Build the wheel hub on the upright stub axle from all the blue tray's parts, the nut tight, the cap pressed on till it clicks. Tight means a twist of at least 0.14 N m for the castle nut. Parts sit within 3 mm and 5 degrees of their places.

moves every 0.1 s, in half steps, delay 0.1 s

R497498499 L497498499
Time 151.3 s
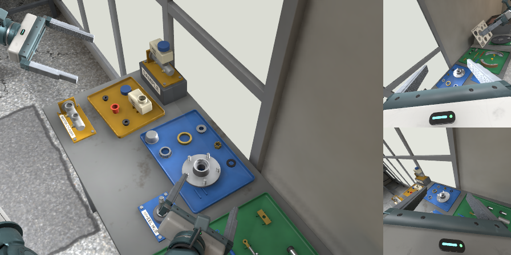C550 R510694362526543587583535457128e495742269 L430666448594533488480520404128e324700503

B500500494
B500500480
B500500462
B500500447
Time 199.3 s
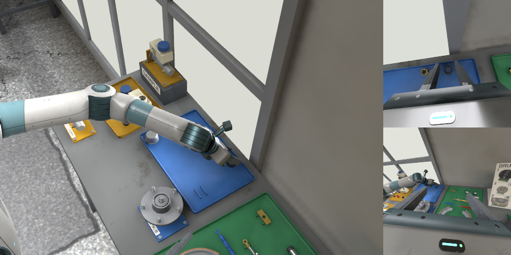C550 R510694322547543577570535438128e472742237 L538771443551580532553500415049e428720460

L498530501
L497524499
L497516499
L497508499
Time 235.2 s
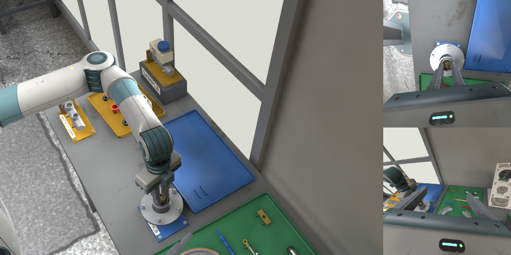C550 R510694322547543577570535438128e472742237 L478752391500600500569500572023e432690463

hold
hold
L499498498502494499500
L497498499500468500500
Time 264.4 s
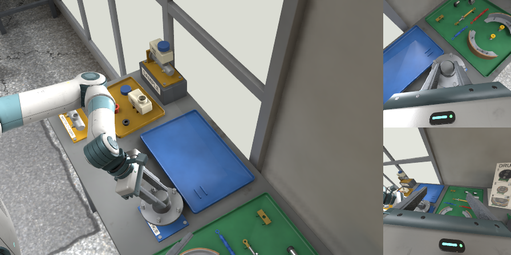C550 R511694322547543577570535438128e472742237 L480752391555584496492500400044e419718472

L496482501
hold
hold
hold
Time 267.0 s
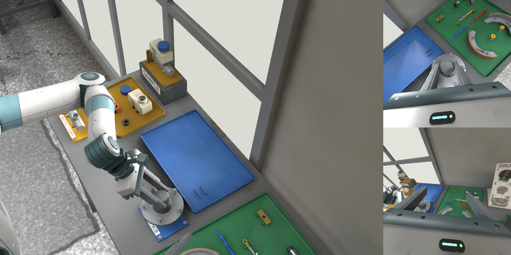C550 R510694322547543577570535438128e472742237 L481752391555583496493500400044e419718472

hold
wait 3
L497522502
L497516502
L497508502
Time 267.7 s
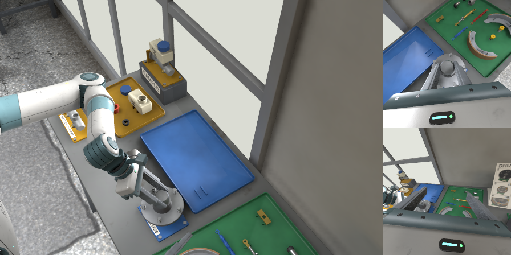C550 R510694322547543577570535438128e472742237 L481752391556583496492500400044e418719472

L497502502
L497498502501500504500
L497494502
hold
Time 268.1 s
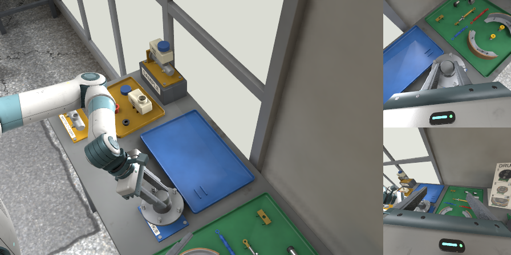C550 R511694322547543577570535438128e472742237 L481752391555584496492500400044e419718472

hold
hold
L496498501500500500500
hold
hold
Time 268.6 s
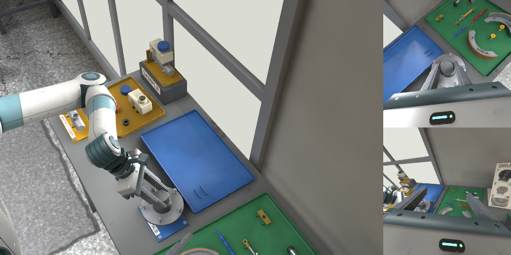C550 R510694322547543577570535438128e472742237 L481752391554584496492500400044e419718472

hold
L496498501500500500526
hold
hold
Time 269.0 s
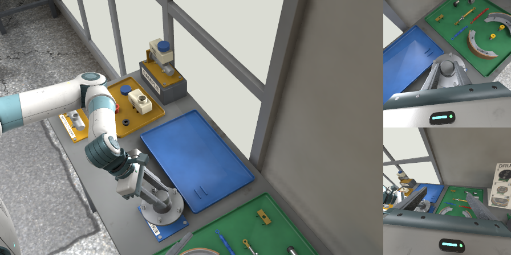C550 R510694322547543577570535438128e472742237 L481752391555584496492500400046e419718472

L498498501
L498496501
L498486501
L497472502501500502500
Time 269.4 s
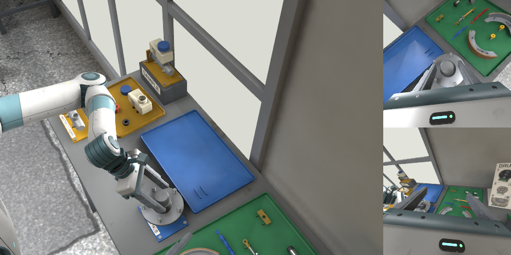C550 R510694322547543577570535438128e472742237 L481752391554584496492500400070e419718472

L497454502
L497436499
L497416499
L497402499e522424500
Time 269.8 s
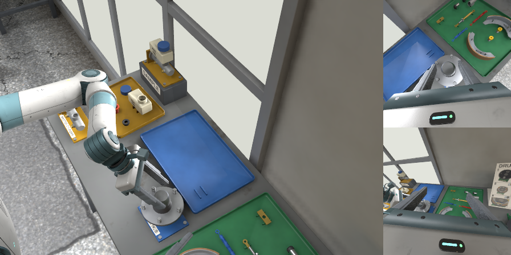C550 R510694322547543577570535438128e472742237 L481746392554584496492500400070e421714472

L497400499e518400505
L497410502e512400507
L497428502e506424506
L497452502
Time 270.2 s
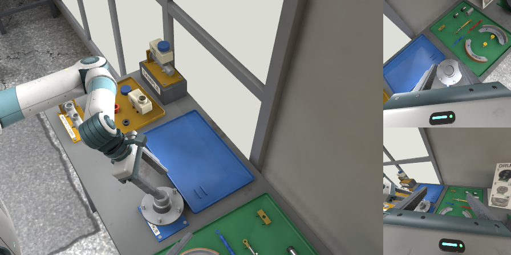C550 R510694322547543577570535438128e472742237 L481730391554584496492501400070e424699472

hold
L497490499
hold
hold
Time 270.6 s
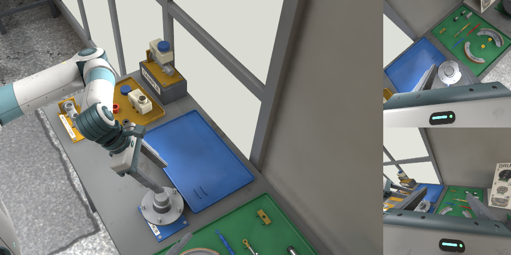C550 R510694322547543577570535438128e472742237 L481724391554584496492500400070e424694472

hold
L497498502
hold
L497496502
L497496502
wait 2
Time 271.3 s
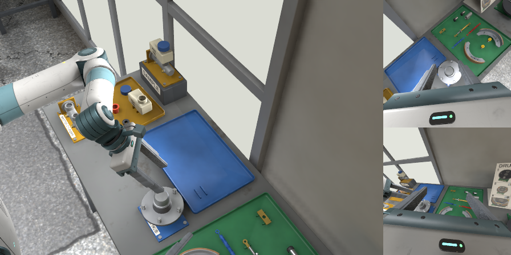C550 R510694322547543577570535438128e472742237 L480724392554584496492500400070e424694472

hold
hold
hold
hold
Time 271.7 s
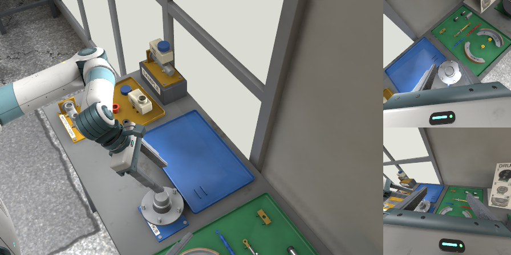C550 R510694322547543577570535438128e472742237 L480724392554584496492500400070e424693472

hold
hold
hold
hold
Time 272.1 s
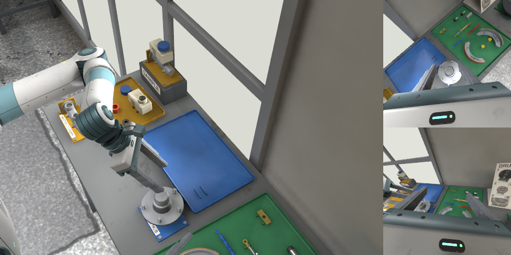C550 R510694322547543577570535438128e472742237 L480724392554584496492500400070e424693472

done
